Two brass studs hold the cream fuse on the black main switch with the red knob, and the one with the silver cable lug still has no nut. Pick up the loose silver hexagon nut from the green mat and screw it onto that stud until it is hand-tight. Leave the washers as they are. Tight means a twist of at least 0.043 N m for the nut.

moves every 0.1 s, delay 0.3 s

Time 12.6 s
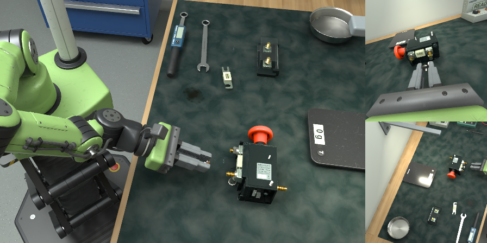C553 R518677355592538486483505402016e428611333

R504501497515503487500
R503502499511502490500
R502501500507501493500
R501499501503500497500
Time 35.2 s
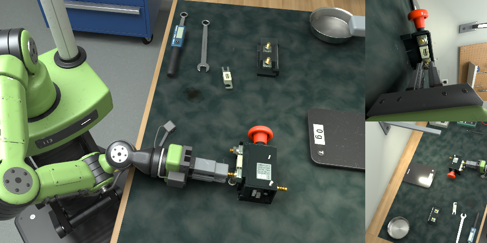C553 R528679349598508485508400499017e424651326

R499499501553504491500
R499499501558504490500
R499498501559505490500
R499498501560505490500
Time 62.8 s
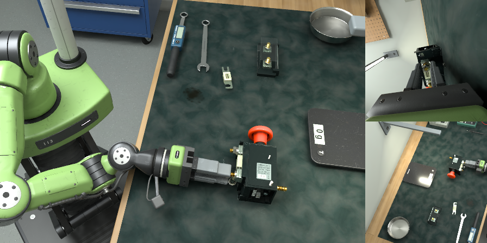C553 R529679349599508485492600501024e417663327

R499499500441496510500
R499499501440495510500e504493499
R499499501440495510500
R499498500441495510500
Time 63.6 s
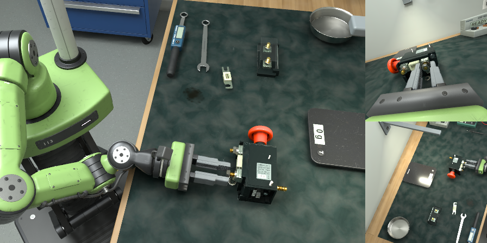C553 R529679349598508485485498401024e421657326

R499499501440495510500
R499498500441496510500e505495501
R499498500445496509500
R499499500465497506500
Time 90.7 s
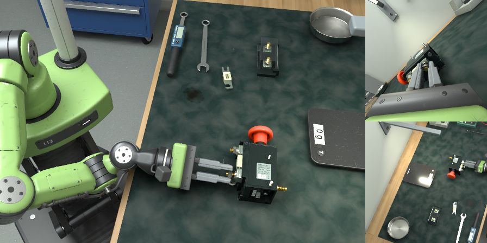C553 R530679349599508485483564425017e420659326

R498499501523502497500
hold
hold
R499499501500500500500
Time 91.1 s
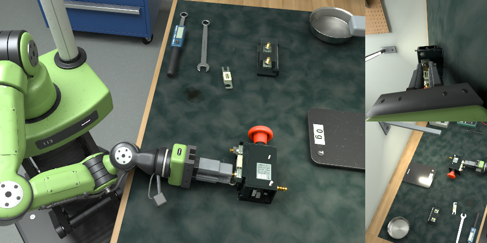C553 R530679349599507485492600496017e418664327

hold
hold
R499499501499500500510
R499499501499500500507
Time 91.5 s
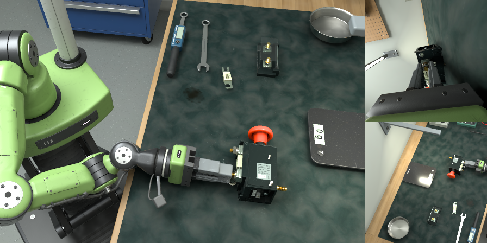C553 R530679349599508485493600502017e418664327

hold
hold
hold
hold
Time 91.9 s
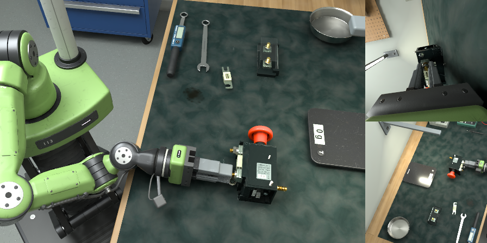C553 R530679349599507485493600501017e418664327

R498498500487499503500
R498498500464497507500
R499499500447496509500
R499499500441495509500
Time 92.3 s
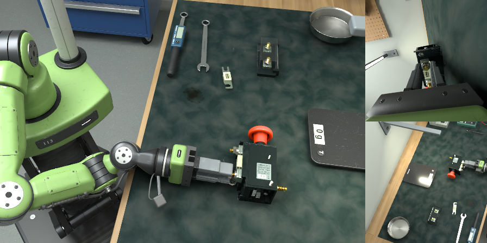C553 R530679349599507485493600501024e418664327

R499498500441495510500
R499498500440496510500e504492499
R499499501440495510500
R499499501441495510500
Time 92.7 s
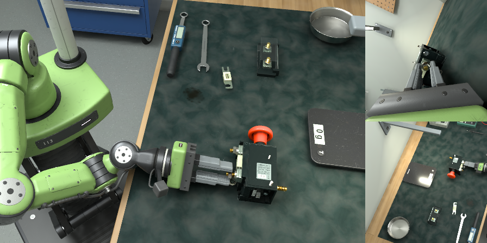C553 R530679349599508485484577438024e420660327

R499498500441495510500
R499499500441495510500
R499499501441495510500
R499499501441495510500
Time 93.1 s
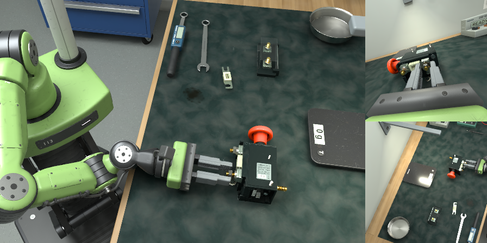C553 R530679349598508485485498401024e423655326

R499498500441495509500
R499499500440495509500
R499499501453497508500
R499498501477499504500
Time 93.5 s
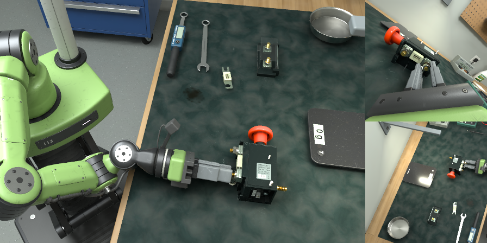C553 R530679349598508485497421439024e426651326

hold
hold
R499499500500500500490
hold
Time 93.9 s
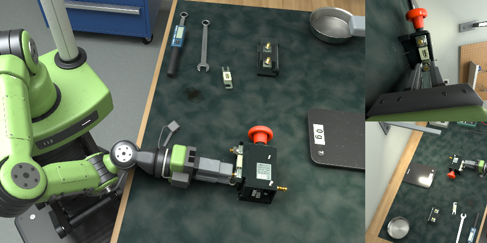C553 R530679349598508484508400498024e428649327

hold
hold
R498499501
hold
R498499501504500499496e496502500
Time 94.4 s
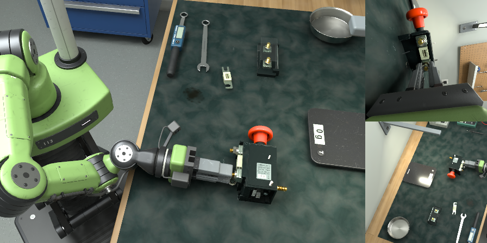C553 R530679349598508484508400499017e428649327

R498499501524501496500e495504499
R498499501547503492500
R498499501557505490500
R498499501560505490500
R498499501560505490500
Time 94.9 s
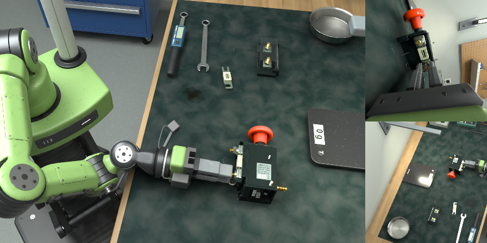C553 R530679349599508485505401484017e427650327

R498499501560505490500
R498499500560505490500
R499499500560505490500e491512500
R499499500559505490500
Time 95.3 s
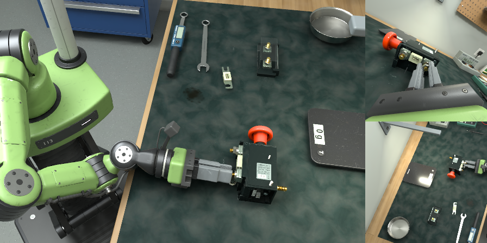C553 R530679349598508484491448415017e425653326

R499499500559505489500
R499499500559505490500
R498499500559505490500
R498499500559506490500
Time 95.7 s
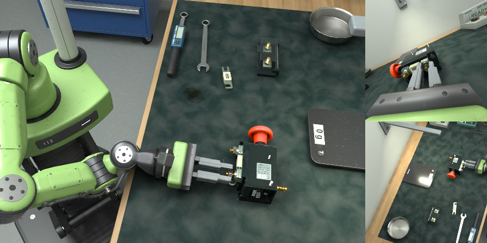C553 R530679349599508485483535408017e421658326

R498499500556505491500
R498499500536503495500
hold
hold
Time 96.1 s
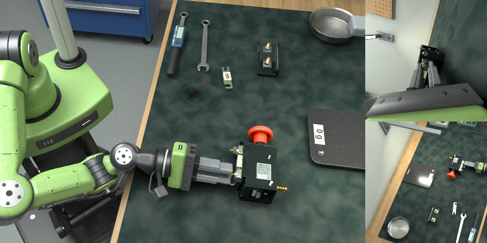C553 R530679349599507485489595470017e419663327

hold
R498499500500500500510
R498499500500500500507
hold
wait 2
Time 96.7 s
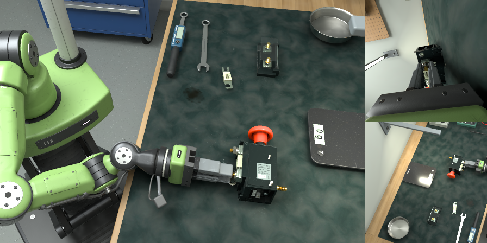C553 R530679349599507485493600501017e418664327

hold
R499498501487499503500
R500498501463497506500
R500499500447496509500
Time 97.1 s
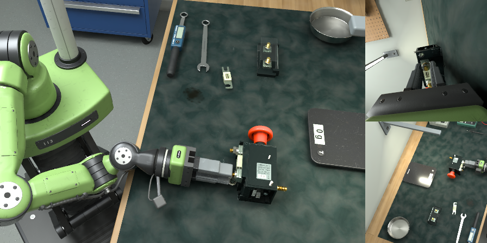C553 R530679349599508485493600501024e418664327

R499499500441496510500
R499498501441495510500
R499499501441495510500
R499499501441495510500
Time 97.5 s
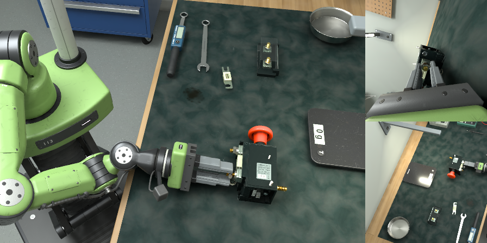C553 R530679349598508485485583447024e419661327

R499498501440495510500e505494500
R499498500440495510500
R499499500441495510500
R499499500441495510500
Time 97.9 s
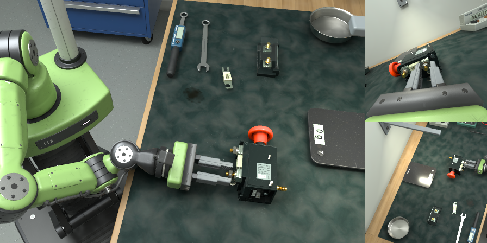C553 R530679349598508485484509402024e422656326

R499499501441495509500
R499498501440495509500
R499498501440495510500
R499499500454497508500
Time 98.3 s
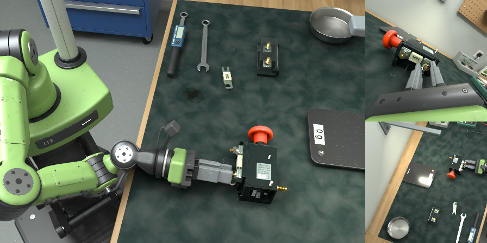C553 R530679349598508485495428430024e425652326

R499499500477499504500
hold
hold
R498498501501500500490
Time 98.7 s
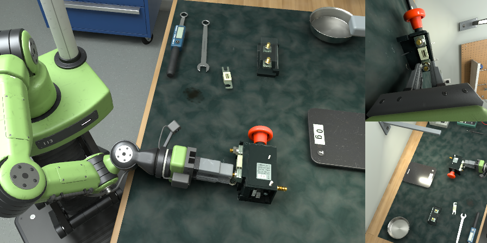C553 R530679349598508484507400497024e428649327

hold
hold
hold
R499499500504500499500
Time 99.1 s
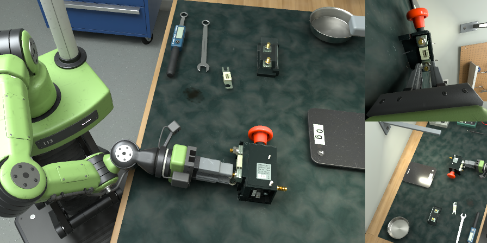C553 R530679349598508484508400499024e428649327

R499499500524502495500
R499499500546504492496
R499499500557504490500
R499499500559505490500
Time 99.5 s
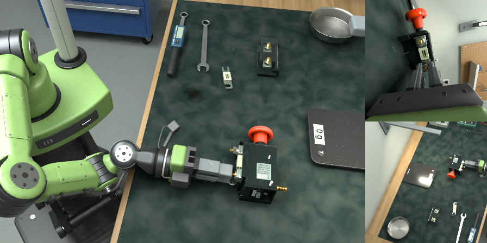C553 R530679349598508485507401492017e428649327

R499499500559505490500e493513500
R499499500559505490500
R499499500560505490500
R499499500560505490500
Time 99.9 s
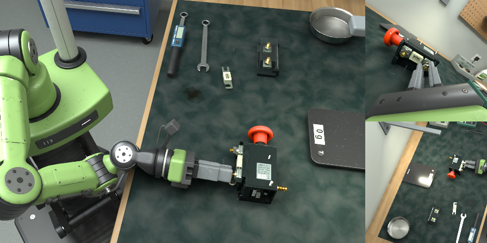C553 R530679349598508485493439421017e425652326

R499499500559505490500
R499499500559506490500
R499499500559506490500
R499499500560505490500
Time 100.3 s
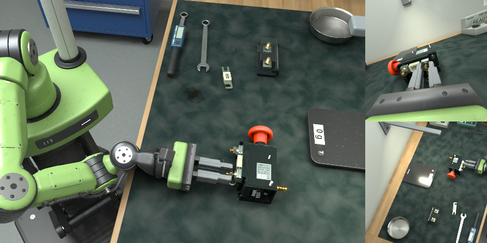C553 R530679349599508485484524404017e422656326

R499499500559505490500
R499499500556505491500e494513502
R499499500535503495500
R499499500513501498500
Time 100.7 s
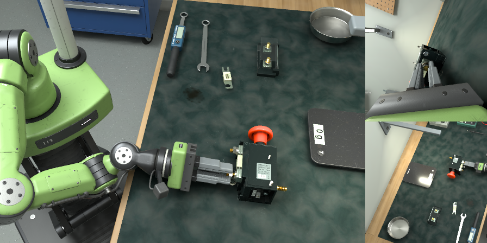C553 R530679349599507485486585450017e420661327

hold
hold
R499499500499501500510
R499499500500501500507
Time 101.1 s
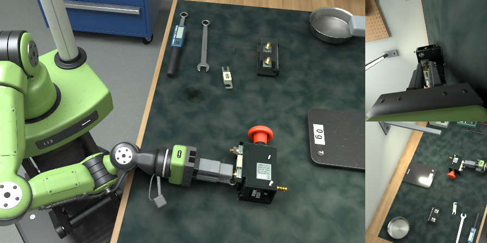C553 R530679349599507485493600502017e418664327

R499499500500500501500
hold
R499499500500500500500
R499498501
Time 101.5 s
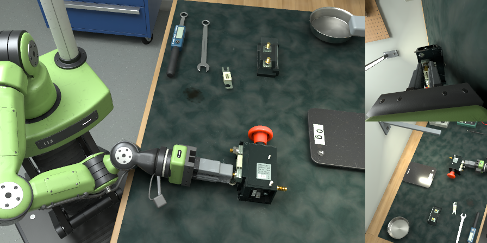C553 R530679349599507484493600501017e418665327

R499498501487499502500
R499498501463497506500
R499499501447496509500
R499499501442496510500
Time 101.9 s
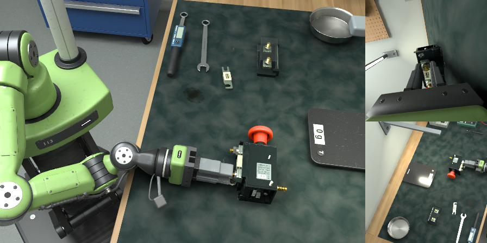C553 R530679349599508485492600499024e418664327

R499498501440495510500
R498498500440495510500
R499499500440495510500
R499499501441495510500
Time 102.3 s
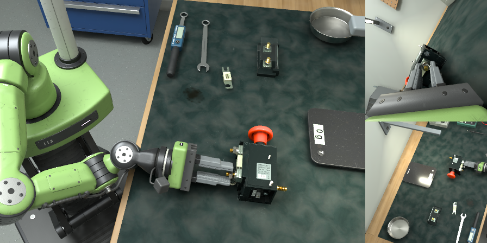C553 R530679349598508484483569430024e420660327

R499498501441495510500
R499499501441495510500e505494500
R499499501440495510500
R499499500441495510500
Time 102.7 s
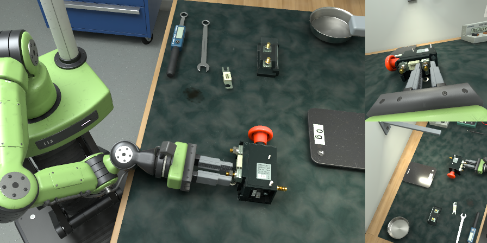C553 R530679349598508485486487402024e423655326

R499498500441495510500
R499498500440496510500
R499498501453497507500
R499499501477498504500
